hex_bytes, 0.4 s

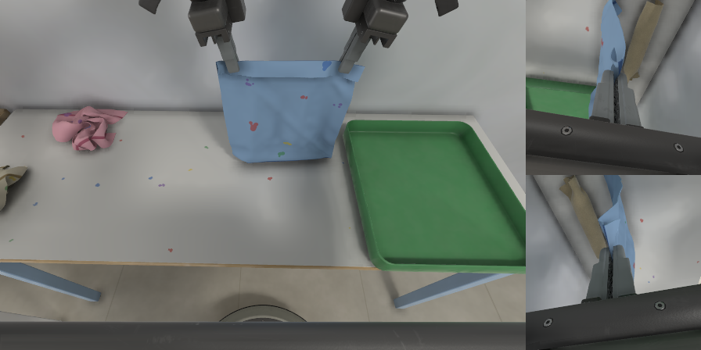R 151 262 431, -19 98 10, -2 9 -100, 2. L -55 263 434, 19 98 8, 2 -9 100, 2. Base. Head 0 55. Camera 567, 0 82 57, 100 0 0

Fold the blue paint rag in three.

7CF64E6DF7F37DD802F8B7D09AA6E580C7E07FEF8A800800800800800
